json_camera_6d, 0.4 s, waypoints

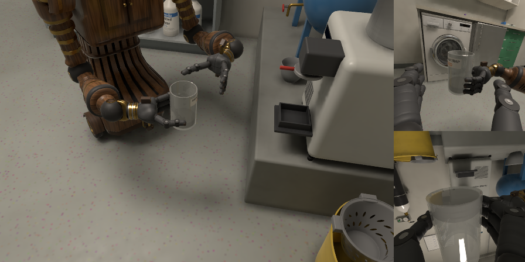R -50 -65 1036, 100 1 1, 0 -71 70, 80, tips 0 -54 145, 23 43 147, 0 44 147, -23 44 147. L 25 -181 1063, -51 60 -61, -86 -38 35, 126, tips 0 76 145, 23 -74 147, 0 -74 147, -23 -74 146. Camera 1166, 2 -70 -71
{"right": {"position": [-0.050, -0.065, 1.036], "rotation": [-0.020, 0.701, 0.713, 0.000, -0.713, 0.701], "gripper": 0.080, "thumb": [0.000, -0.054, 0.145], "index": [0.023, 0.043, 0.147], "middle": [0.000, 0.044, 0.147], "ring": [-0.023, 0.044, 0.147]}, "left": {"position": [0.025, -0.181, 1.063], "rotation": [0.023, -0.702, -0.712, -0.858, -0.379, 0.347], "gripper": 0.126, "thumb": [0.000, 0.076, 0.145], "index": [0.023, -0.074, 0.147], "middle": [0.000, -0.074, 0.147], "ring": [-0.023, -0.074, 0.146]}}

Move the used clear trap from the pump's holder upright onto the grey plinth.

{"right": {"position": [-0.050, -0.066, 1.036], "rotation": [-0.019, 0.700, 0.714, 0.000, -0.714, 0.700], "gripper": 0.065, "thumb": [0.000, -0.015, 0.139], "index": [0.023, 0.022, 0.144], "middle": [0.000, 0.021, 0.144], "ring": [-0.023, 0.021, 0.144]}, "left": {"position": [-0.035, -0.113, 0.992], "rotation": [0.022, -0.702, -0.712, -0.858, -0.379, 0.347], "gripper": 0.126, "thumb": [0.000, 0.077, 0.145], "index": [0.023, -0.074, 0.146], "middle": [0.000, -0.074, 0.146], "ring": [-0.023, -0.074, 0.146]}}
